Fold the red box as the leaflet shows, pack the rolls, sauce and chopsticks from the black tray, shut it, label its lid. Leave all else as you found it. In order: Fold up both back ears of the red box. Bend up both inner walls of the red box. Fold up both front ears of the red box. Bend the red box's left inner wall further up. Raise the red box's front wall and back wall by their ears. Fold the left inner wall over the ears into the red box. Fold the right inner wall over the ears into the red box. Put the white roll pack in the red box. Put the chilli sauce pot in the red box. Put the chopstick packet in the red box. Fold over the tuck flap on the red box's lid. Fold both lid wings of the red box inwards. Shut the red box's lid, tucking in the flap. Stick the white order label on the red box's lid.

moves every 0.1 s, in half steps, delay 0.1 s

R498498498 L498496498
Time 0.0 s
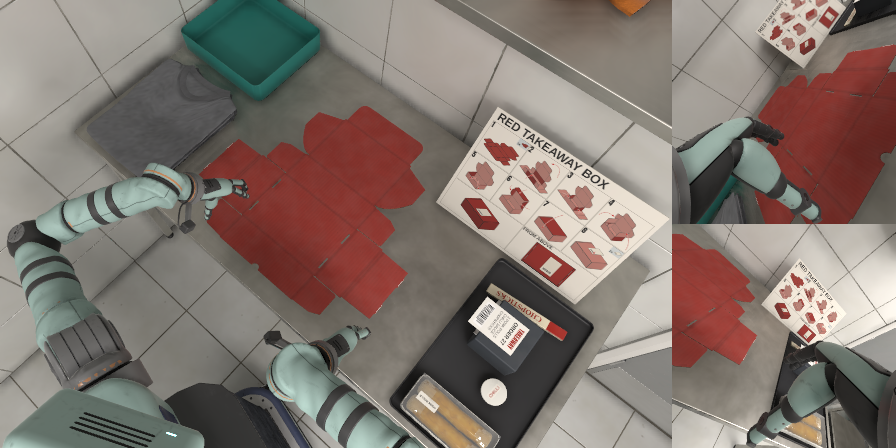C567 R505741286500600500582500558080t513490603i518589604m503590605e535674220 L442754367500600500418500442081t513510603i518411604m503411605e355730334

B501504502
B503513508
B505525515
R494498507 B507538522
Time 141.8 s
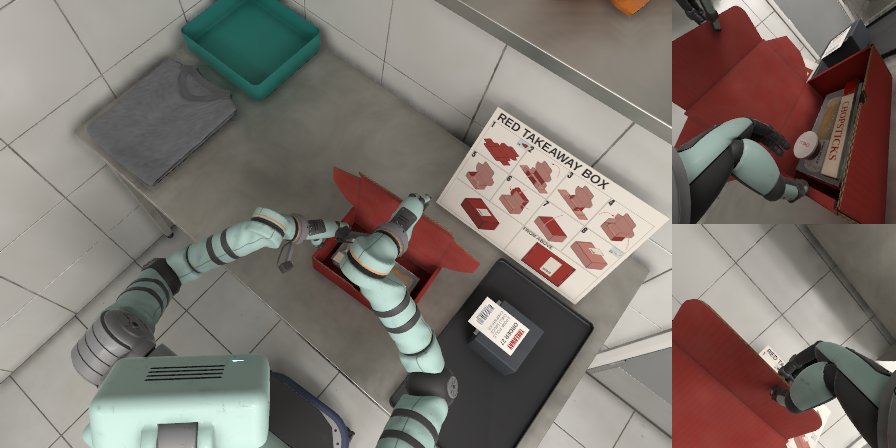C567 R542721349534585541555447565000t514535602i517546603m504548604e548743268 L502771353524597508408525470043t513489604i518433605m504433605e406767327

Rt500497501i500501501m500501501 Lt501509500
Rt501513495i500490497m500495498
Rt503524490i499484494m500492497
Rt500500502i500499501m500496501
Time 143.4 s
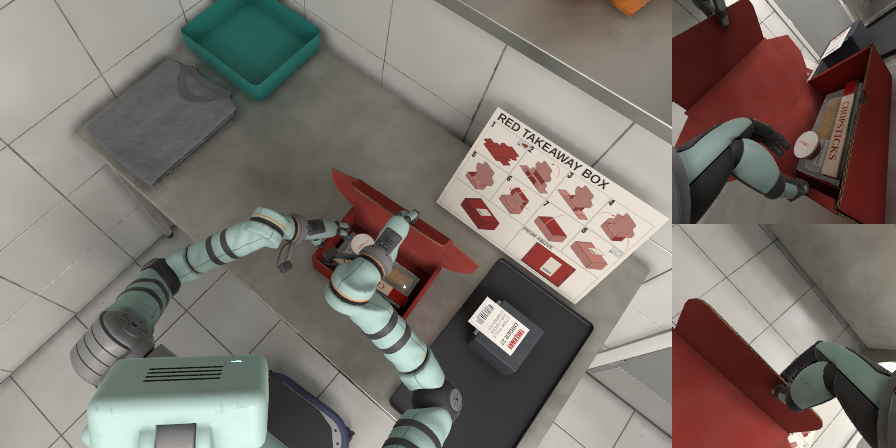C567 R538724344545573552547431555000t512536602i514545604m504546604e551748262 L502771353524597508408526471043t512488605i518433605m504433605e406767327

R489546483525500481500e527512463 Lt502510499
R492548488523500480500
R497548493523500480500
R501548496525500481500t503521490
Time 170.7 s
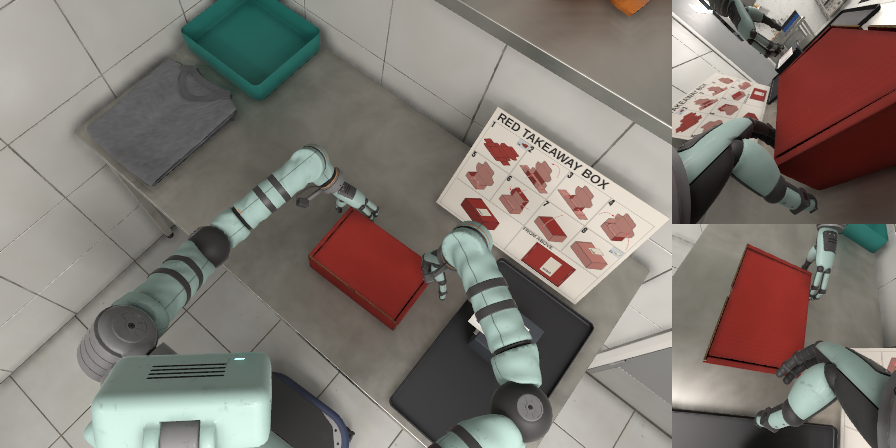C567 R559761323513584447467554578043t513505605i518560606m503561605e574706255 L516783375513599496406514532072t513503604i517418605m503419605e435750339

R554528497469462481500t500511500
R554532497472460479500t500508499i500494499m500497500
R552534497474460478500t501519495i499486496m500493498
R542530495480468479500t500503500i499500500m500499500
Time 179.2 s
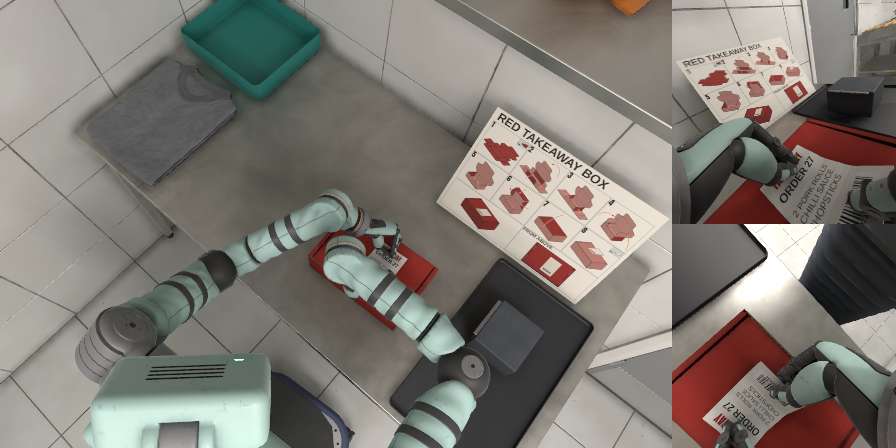C567 R523769330552569551460572443000t512534604i517545605m503544604e557722271 L536772345527586457409508459000t511466604i518460605m503459604e438760329

Rt500498500i500502500m500502500
Rt500498500m500503500
Rt500497500i500503500m500504500
Rt500494500i500506500m500507500
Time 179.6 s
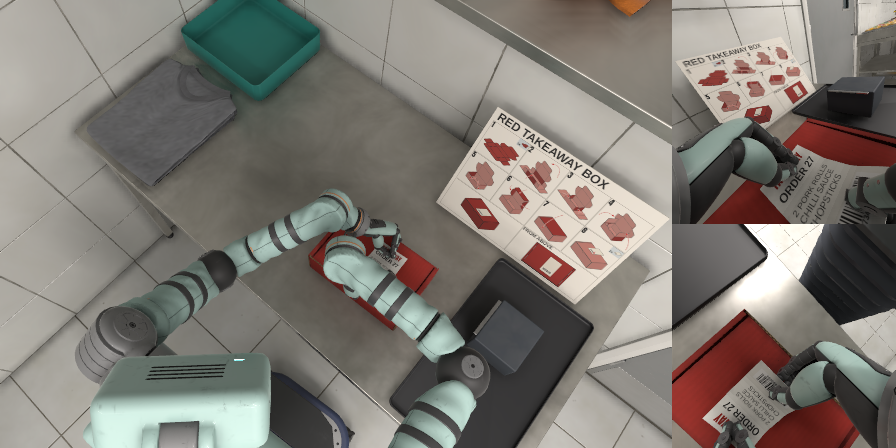C567 R523769330552569551460572443002t513532604i517547605m503546604e557722271 L536773345527586457409508459000t511466603i518460605m503459604e438760329

Rt500494500i500507500m500508501
Ri500506500m500508501
Ri501504500
R497496493500496500500m500501500
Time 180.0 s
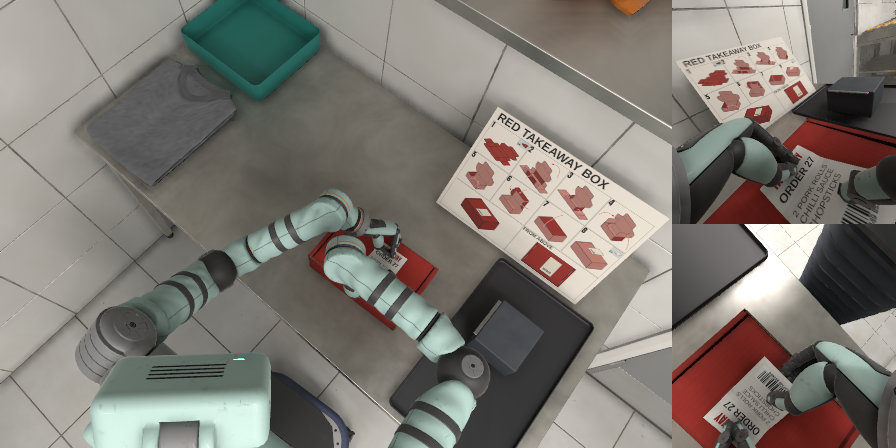C567 R523769330552569551460572443015t512527604i517554605m503555605e557722271 L536773345527586457409508459000t511466603i518460605m503459603e438760329

R495496485500486500500m500498500
R495498478500476500500i500498500m500497500
R494498472500470500500i500497500
R492498470500466500500
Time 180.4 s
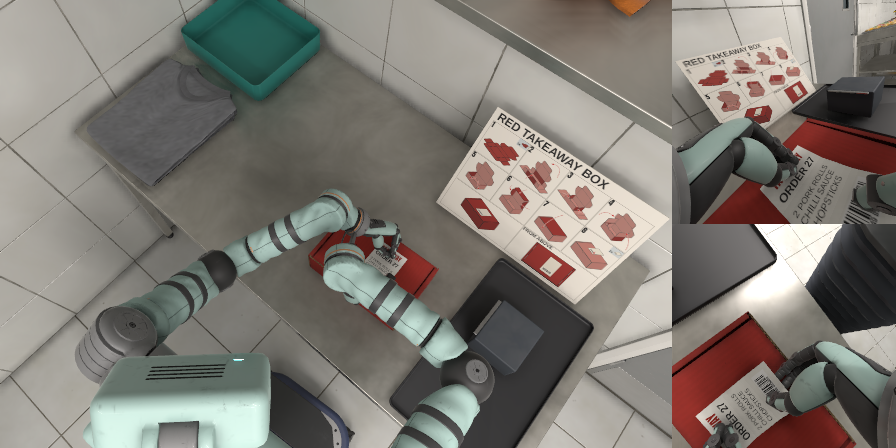C567 R522769327545569557468572438015t513526604i518555605m503554605e559723269 L536772345527586457409508459000t511466603i518460605m503459604e438760329

R490498469500462500500
R491498467500462500500
R491498467500462500500e516522475 Li501499500
R493508474498468500500e512530474
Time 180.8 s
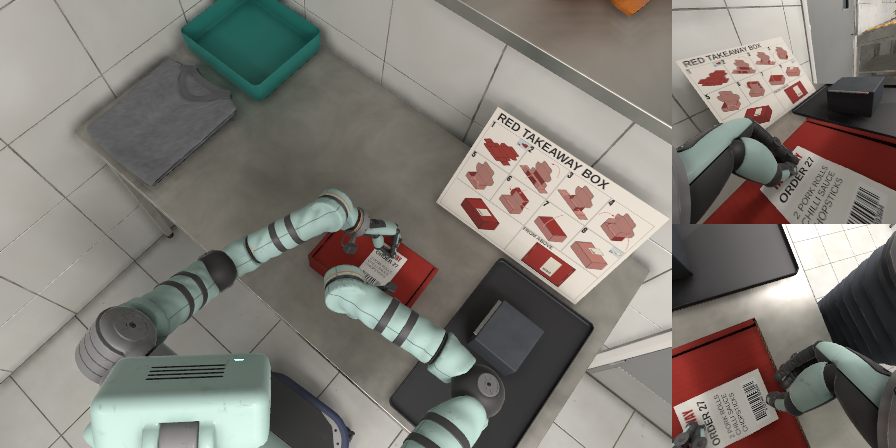C567 R520769321529568567485572433014t513526604i518553605m503553605e564725264 L536773345527586457409508459000t511466603i518460605m503459604e438760329

R498522483498476500500
R502528492500484500500 L493504492
R504526501500492500500 L486504481
R505518505 L476504470
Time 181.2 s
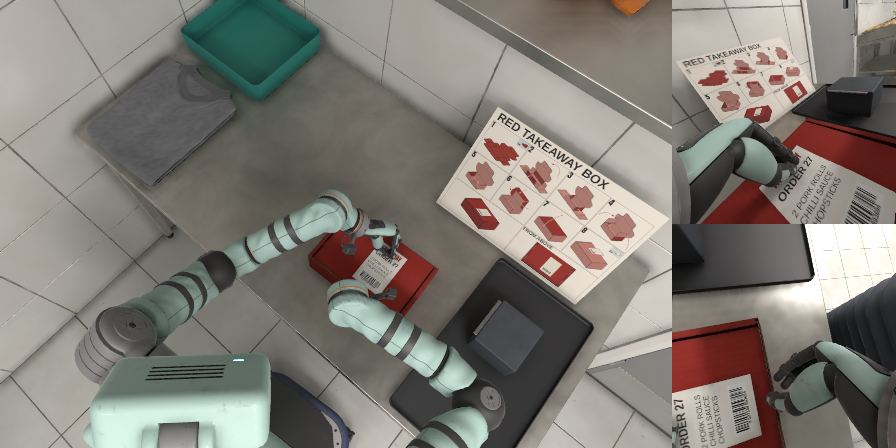C567 R519774318515569571498572430014t513526604i518553605m503553605e565732259 L535773344527586457409508459000t511466603i519460605m503459604e437760329

L471504465
L469504463
L470506461i500499500
Ri500499500 L470506461
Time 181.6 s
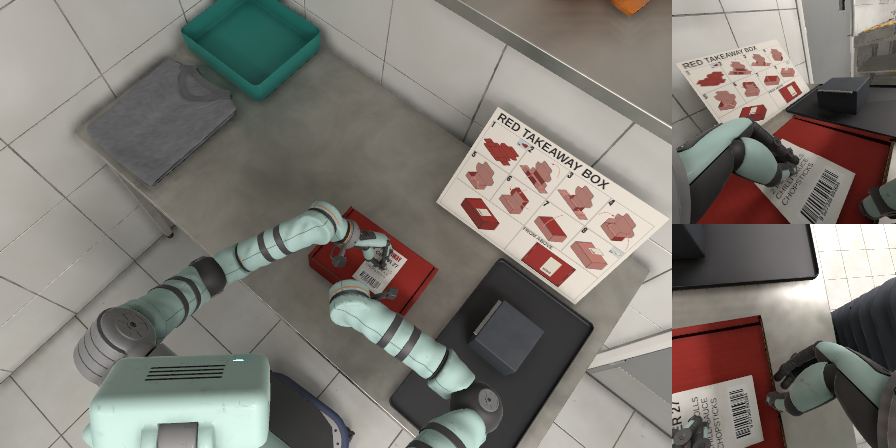C567 R519776318515569571499572430014t513526604i518553605m503553605e565734258 L529773337527586458409509459000t511466603i519460605m503458604e432764327

L470506461
L471504463
L474504468
Ri499498500 L483504476
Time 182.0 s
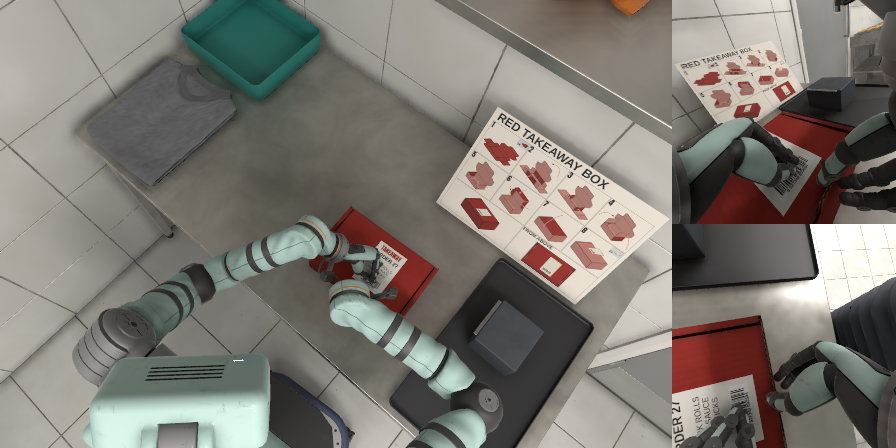C567 R519776318515569571499572430014t513526604i518553605m503553605e565734258 L524773330527586458409509459000t511466603i519460605m503458604e426768324

L490504488
hold
Ri500498500
hold
R499484496t500494500i501504500m500505500 L498496498t501499500i500497501m500498501e505502497
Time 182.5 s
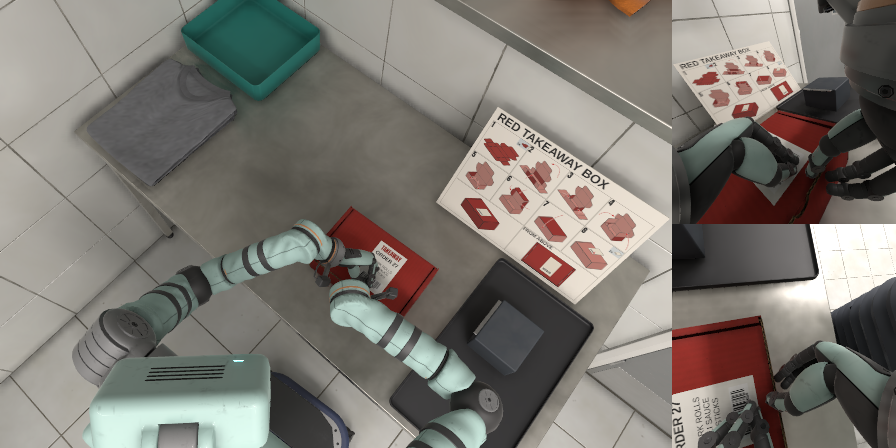C567 R519776318515569571499572430014t513526604i517553606m503553605e565734258 L522773328527586457409508459000t511466603i519460605m503458604e424769324

R499462487t500489500i501512500m500511500 L498482498t500507500i501490502m500492501e508498502
R507444477500504500500t500486500i501516499m500514500 L494464499t500515501i501481502m500484501
R521434468500508500500i500511500 L487446503t501517500i501480501m500484500
R545440461500514500500 L475444513t501512500i500484499m500489500
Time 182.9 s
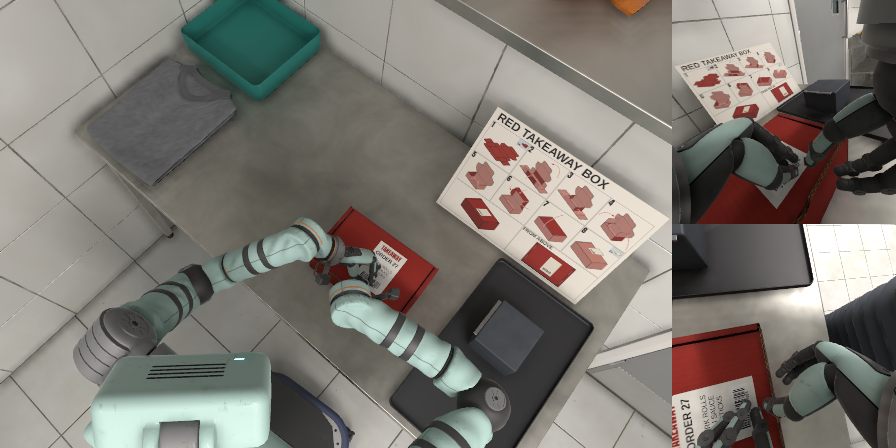C567 R520769316516569571498572430033t512517605i518563606m503563605e568728259 L522770328527586457409508459008t511472604i519452607m503450605e424768325

R569456456500522500500i500501500 L460454522i499493498
R586468453500528500500e548472431 L450462530t500501500i499498499
R592472455498528500500e543476424 L445464535
R594474453498528500500e538474420 L440464538
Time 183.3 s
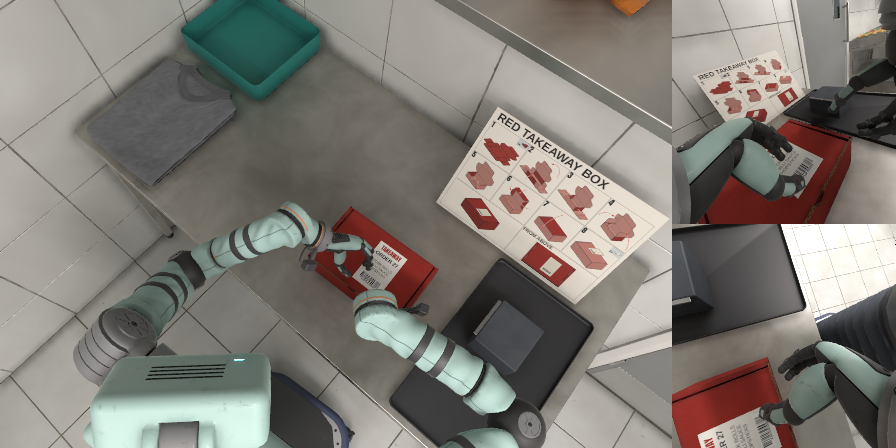C567 R534759307526568568487572432044t512511605i518568605m503568605e577718248 L514760332527586457409508459031t512483604i519438605m503440605e419764331

R594472453500530500500e530470421 L439464536t501499501i499501500
R583476459500528500500e521474431 L448472532
R567478466498522498500e514478446 L462478522
R544486477498514498500 L477486513
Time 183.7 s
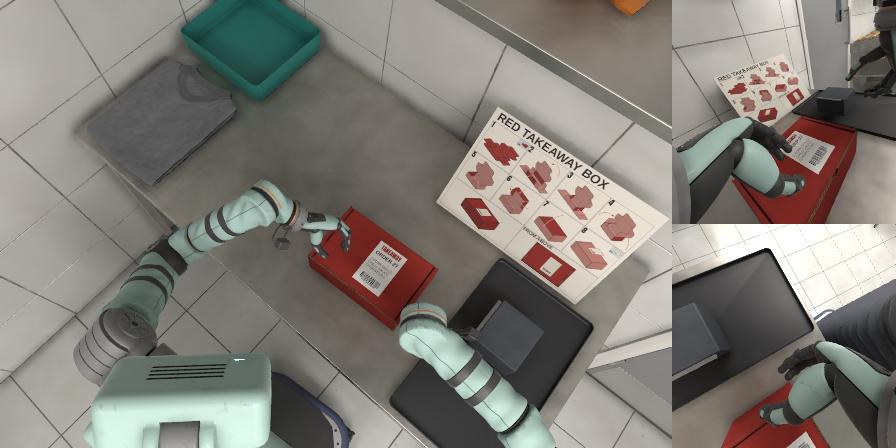C567 R555754297539569561473572436044t512511605i518568605m503568605e585712230 L502753341527586457409508459030t512482604i518439606m503440605e409759336

R519494490
R502496498500502500500
R498496500 L498498500
hold
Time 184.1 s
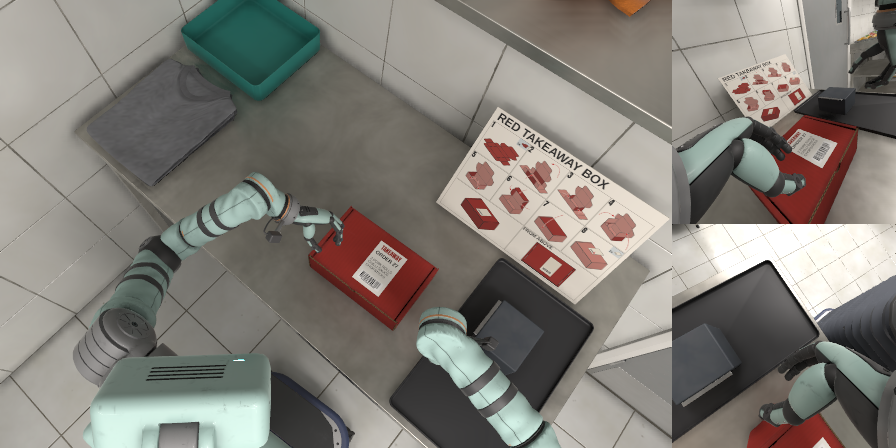C567 R561752294543569558469572438044t512511605i518568605m503568605e586710225 L499751343527586457409508459030t513482605i518439605m503440605e407758337

hold
hold
hold
hold
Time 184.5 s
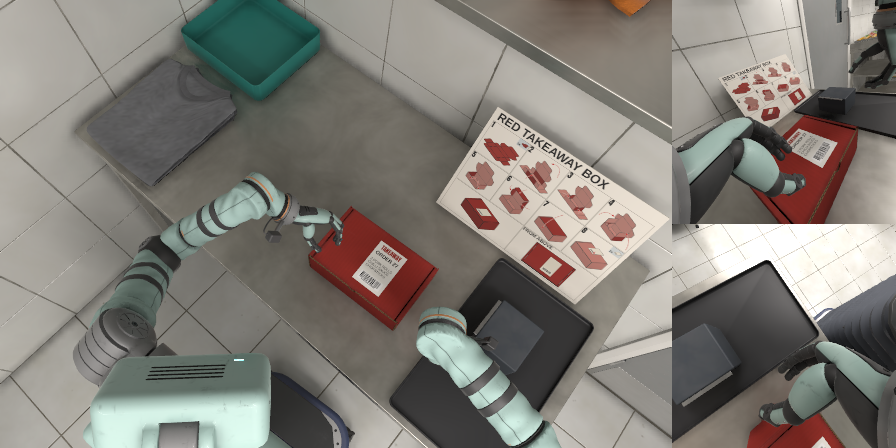C567 R561752294544569558469572438044t512511605i518568605m503568605e586710225 L499751343527586457409508459030t513482605i518439605m503440605e407757337

hold
hold
hold
hold
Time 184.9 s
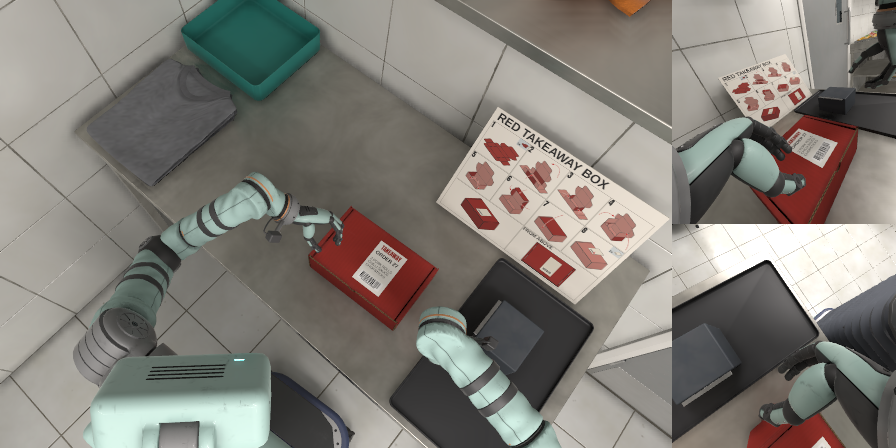C567 R561752294543569558469572438044t512511605i518568605m503568605e586710225 L499751343527586457409508459030t513482605i518439605m503440605e407757337

done
